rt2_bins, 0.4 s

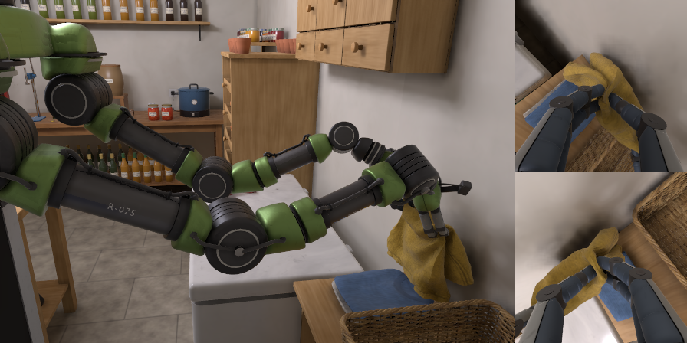R 887 -53 1098, 49 10 -87, -45 -82 -35, 0, tips 0 -12 145, 12 2 147, -12 5 147. L 880 81 1102, 51 -5 -86, 65 -63 42, 2, tips 0 15 146, 12 -4 148, -12 -5 147. Base. Camera 376 -730 1484, 14 94 -32, 99 -14 1

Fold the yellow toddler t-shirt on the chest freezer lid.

0 128 129 128 128 128 128 255 128 128 128 128 128 128 128 128 128 128 129 128 128 128 128 255 128 128 128 128 128 128 128 128 128 128 128 128
